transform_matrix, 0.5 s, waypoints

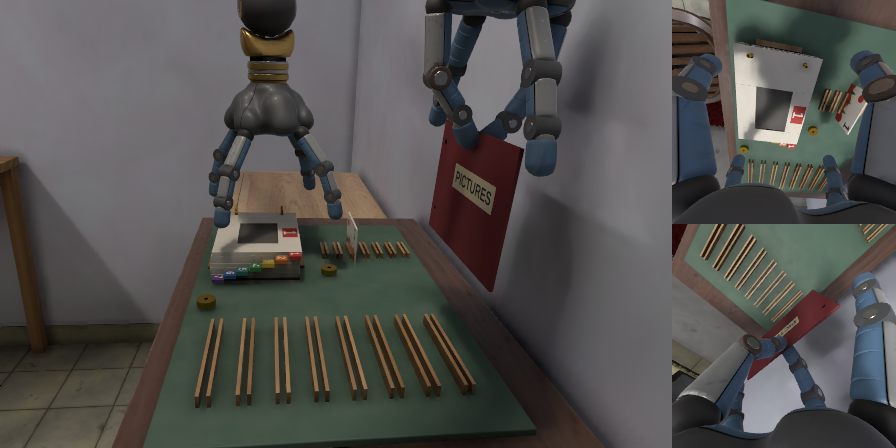R 814 -171 1147, -3 0 -100, 100 0 -3, 0, tips 0 -8 178, 121 0 175, 0 9 178, -119 0 176. L 613 118 988, 2 -1 -100, 58 81 0, 195, tips 0 118 175, 113 0 176, 1 -115 176, -115 0 175. Base. Camera 613 -627 1217, 13 93 -34, 99 -12 5
right matrix: -0.002 1.000 -0.032 0.814 1.000 0.002 0.002 -0.171 0.002 -0.032 -1.000 1.147; gripper: 0.000; thumb: 0.000 -0.008 0.178; index: 0.121 0.000 0.175; middle: 0.000 0.009 0.178; ring: -0.119 0.000 0.176
left matrix: -0.814 0.580 0.024 0.613 0.580 0.815 -0.013 0.118 -0.027 0.003 -1.000 0.988; gripper: 0.195; thumb: 0.000 0.118 0.175; index: 0.113 0.000 0.176; middle: 0.001 -0.115 0.176; ring: -0.115 0.000 0.175
base: 0.000 0.000 0.000

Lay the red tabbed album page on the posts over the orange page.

right matrix: 0.000 0.942 -0.337 0.725 1.000 0.001 0.001 -0.171 0.002 -0.337 -0.942 1.181; thumb: 0.000 0.012 0.164; index: 0.121 0.000 0.176; middle: 0.000 -0.020 0.156; ring: -0.116 0.000 0.177
left matrix: -0.980 0.122 0.156 0.700 0.122 0.992 -0.009 0.127 -0.156 0.011 -0.988 1.013; thumb: 0.000 0.118 0.174; index: 0.117 0.000 0.174; middle: 0.000 -0.117 0.174; ring: -0.117 0.000 0.174
